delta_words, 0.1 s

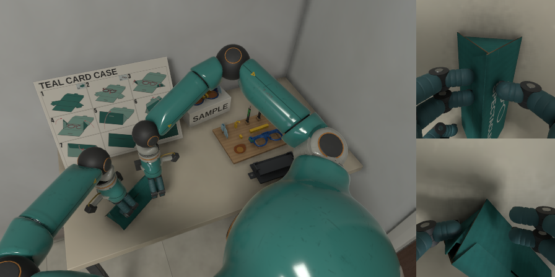R -144 823 506, 0 100 -4, 34 -4 -94, 45, tips 0 -32 129, 12 30 130, -12 30 131. L -232 805 421, 6 100 4, -84 3 54, 20, tips 0 19 128, 12 -18 130, -12 -18 130. Base. Camera 852, 2 76 65, 100 -3 0

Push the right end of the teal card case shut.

R left 1 up 3 near 1 tipaway 0 close 2t500502500i500500500m500500500 L down 5 near 1 tipaway 0 close 15t500497499i500502499m500502499 B500500500
